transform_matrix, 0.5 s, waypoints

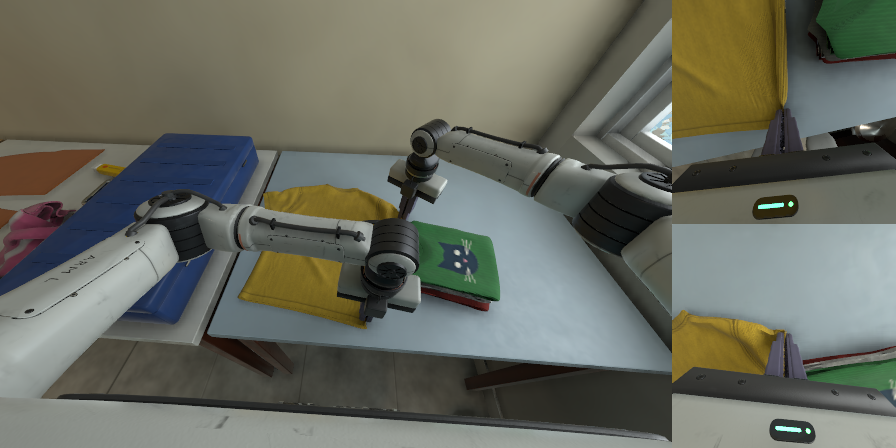R 607 -174 817, 9 -3 -100, -59 -81 -3, 3. L 313 -53 814, 1 3 -100, -15 -99 -3, 3. Base. Head 3 50. Camera 147 4 1311, 64 3 -76, 5 -100 0
right matrix: 0.803 -0.589 0.094 0.607 -0.589 -0.808 -0.033 -0.174 0.095 -0.029 -0.995 0.817; gripper: 0.003
left matrix: 0.988 -0.154 0.009 0.313 -0.154 -0.988 0.029 -0.053 0.004 -0.030 -1.000 0.814; gripper: 0.003
base: 0.000 0.000 0.000
head: 0.053 0.871

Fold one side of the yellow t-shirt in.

right matrix: 0.832 -0.518 0.198 0.610 -0.504 -0.855 -0.122 -0.149 0.233 0.002 -0.972 0.854; gripper: 0.000
left matrix: 0.988 -0.155 -0.003 0.314 -0.155 -0.988 -0.014 -0.044 -0.001 0.015 -1.000 0.828; gripper: 0.005
head: 0.053 0.869
